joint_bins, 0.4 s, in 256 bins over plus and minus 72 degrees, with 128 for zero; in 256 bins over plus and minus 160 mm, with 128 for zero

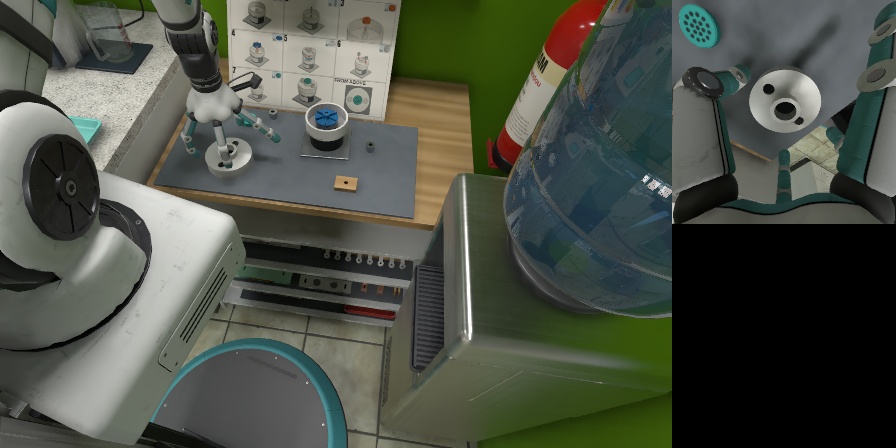R joints -23 53 106 0 21 -157, 513 189 76, 0 0 -100, -100 0 0, 121, tips 0 -69 146, 112 -36 129, 40 56 147, -40 56 147, -111 -36 131. Torso joints 822. Base. Camera 2 -266 704, 52 19 -83, 36 -93 2

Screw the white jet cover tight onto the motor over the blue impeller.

128 130 128 128 126 128 197 128 128 128 128 128 128 128 128 128 128 128 128 128 128 128 128 128 128 128
